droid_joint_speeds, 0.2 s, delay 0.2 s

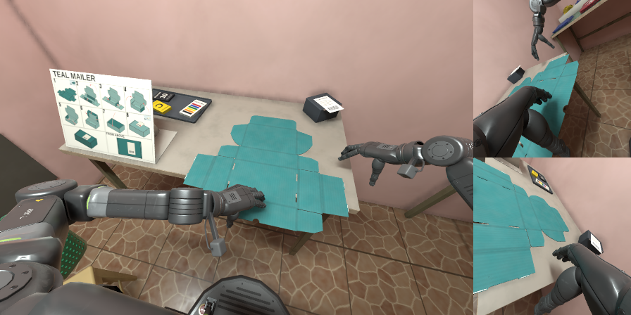R joints 50 50 -42 87 80 -62 -26, 552 -271 860, 5 6 -100, 69 72 7, 96, tips 15 -12 123, 21 106 124, 4 106 125, -13 107 122, -28 104 102. L joints 46 51 -75 138 23 -56 42, 328 55 829, 13 -14 -98, -67 72 -19, 96, tips 15 12 123, 21 -106 124, 4 -106 125, -13 -107 122, -28 -104 102. Torso joints 269. Base. Head 14 46. Camera 99 19 1355, 63 17 -76, 24 -97 -2

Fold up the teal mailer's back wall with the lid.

[0.00, 0.00, 0.00, 0.00, 0.00, 0.00, 0.00, 0.00, 0.000, 0.000, 0.000, 0.000, 0.000, 0.000, 0.000, 0.000, 0.000, 0.000, 0.000, 0.000, 0.000, 0.000, 0.000, 0.00, 0.00, 0.00, 0.00, 0.00, 0.00, 0.00, 0.00, 0.000, 0.000, 0.000, 0.000, 0.000, 0.000, 0.000, 0.000, 0.000, 0.000, 0.000, 0.000, 0.000, 0.000, 0.000, 0.000, 0.000, 0.000, 0.00, 0.00, 0.00]
